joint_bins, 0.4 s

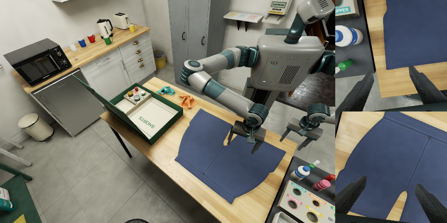R joints 107 35 -107 107 -79 79 -101, 577 -164 213, -1 0 -100, -18 -98 0, 108. L joints 92 32 -101 131 -95 81 -103, 433 109 130, 0 0 -100, -38 -92 0, 78. Torso joints 743. Base. Camera 1066 -314 978, -61 -29 -74, -32 94 -11

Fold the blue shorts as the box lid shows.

108 112 124 75 124 119 108 199 121 130 123 128 117 125 128 124 129 128 128 128
